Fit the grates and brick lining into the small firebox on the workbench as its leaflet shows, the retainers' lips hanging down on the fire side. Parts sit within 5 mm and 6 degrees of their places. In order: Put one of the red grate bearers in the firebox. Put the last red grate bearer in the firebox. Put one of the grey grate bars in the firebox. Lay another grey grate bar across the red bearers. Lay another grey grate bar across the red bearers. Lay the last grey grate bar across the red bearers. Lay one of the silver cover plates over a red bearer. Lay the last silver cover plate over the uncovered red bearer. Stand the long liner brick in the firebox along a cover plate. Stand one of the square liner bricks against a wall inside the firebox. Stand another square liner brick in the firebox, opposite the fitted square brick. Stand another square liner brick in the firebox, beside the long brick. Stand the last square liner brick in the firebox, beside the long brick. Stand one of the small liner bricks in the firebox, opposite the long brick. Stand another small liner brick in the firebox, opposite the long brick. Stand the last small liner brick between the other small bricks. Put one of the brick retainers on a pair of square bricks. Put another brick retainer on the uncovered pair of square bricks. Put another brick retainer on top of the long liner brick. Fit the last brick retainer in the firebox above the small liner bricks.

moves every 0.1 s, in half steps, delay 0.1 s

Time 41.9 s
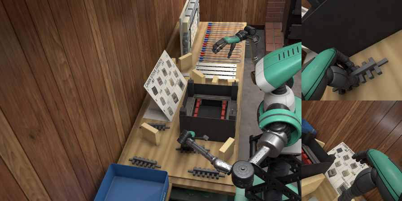C539 R583762669446582480423442472096t515488623i521606624m504606625r487607622l472604602e647816676 L522829544508600504485505401010t515466625i521441626m504441626r487441622l472445609e568783458

Lt504467483i499520491m500508495r501505498
Lt504468484m500508496r501505498
L499500496t504469485i499520492m500509497r501506498l500501500
L499492498499498498500
L499482498
L499470496
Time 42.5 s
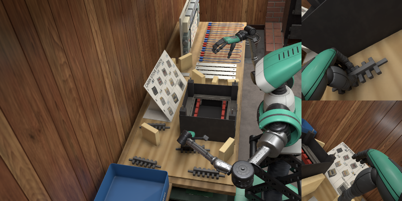C539 R583762669446582480423442472096t515488623i521606624m504606625r487607622l472604602e647816676 L522829544509599504485505401006t515463624i518442626m503442625r488442622l472446609e568784458

L499444498
L502418501i502522490m501507496r500502499
L503392503
L503380503
L503378505t500468484i497520491r500502499l500501500e485464514
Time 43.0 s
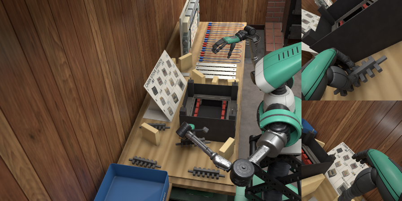C539 R582762669446582480423442472096t515488623i521606624m504606625r487607622l472604602e647816676 L522811543509599504486505401006t518464624i524443626m504443625r488444622l472446609e567780458

L508380508500502500500e482462519
L514382515e483462521
L521384526500504500500e477462531
L530392538e476462535
L540402550500504500500e475466540
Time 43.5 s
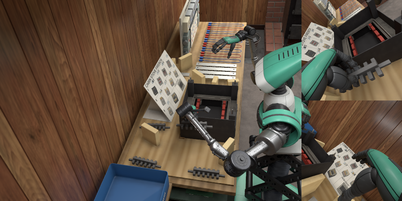C539 R582762668446582480423443472096t515488623i521606624m504606625r487607622l472604602e647816676 L525782548509600504483506402006t516465624i529445625m504443625r487441622l472447609e563771463

L549416562500506500500e476464543
L556428572502506499500t503466484i491517492m500507497r501506498e479462545
L562442579502506499500
L567458582502506499500t504466483i491518491
L561492575502506499500
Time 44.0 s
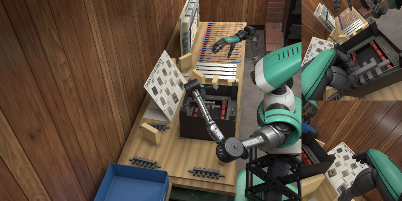C539 R582762669446582480423443472096t515488623i521606624m504606625r487607622l472604602e647816676 L539764566509599504479506402006t516465624i527445625m504443625r488442622l472447609e557762475

L547542560502506499500
L528584536i491520490m501507496e497530495
L512604515e503542479
L503604503e506548474
L502596499t506466483i497520491e507542478
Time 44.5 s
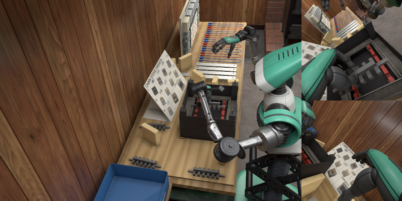C539 R582762669446582480423442472096t515488623i521606624m504606625r487607622l472604602e647816676 L548782577510599504475506403006t515464624i522443626m504443624r488444621l472447609e554766479

L501578498e506532484
L502556499i500519492m500506498e505524488
L502532499i503518493r500501500e504514491
L502512499t504468484i502520492r500502499e501504498
Li498522490
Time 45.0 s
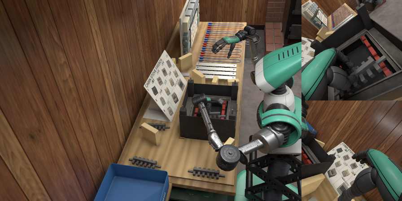C539 R582762669446582480423443472096t515488623i521606624m504606625r487607622l472604602e647816676 L548799577510599505476507403006t517464624i522442626m504443625r488444622l472447609e555774475

hold
hold
Li504519492r500501500
L501492498
hold
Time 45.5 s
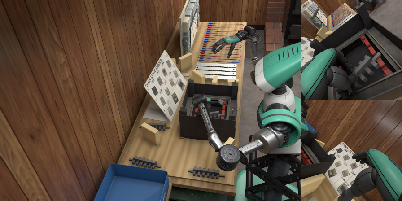C539 R582762669446582480423442472096t515488623i521606624m504606625r487607622l472604602e647816676 L548799577510599505476507403005t517463624i516441626m504444625r488448620l472447609e556774475

Lt501470485i503522491r500501500
L504492499
hold
L502492499
L500494500500502500500t500470485i500523490r500503499
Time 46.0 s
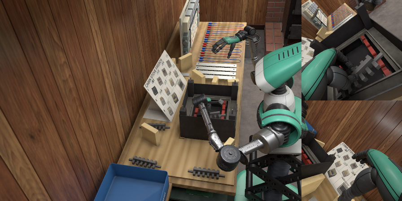C539 R582762669446582480423442472096t515488623i521606624m504606625r487607622l472604602e647816676 L548799577510599505475507403005t517462624i519441626m504443625r488447621l472447609e556774474

L502498499501508502500
L504502499503516503500
L501506498505518503500t498468485i492522489m501508496r501505498
L502506499505518503500
L502506499505518503500
